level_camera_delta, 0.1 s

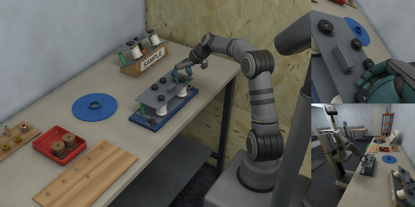R 96 900 1333, 0 100 0, -97 0 24, 30, tips 14 19 104, 20 60 105, 6 62 105. Base. Camera 1012, -1 61 79, 100 2 0

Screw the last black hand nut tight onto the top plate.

R498501513500503500499t499500500i499500500m500498500 B500500500
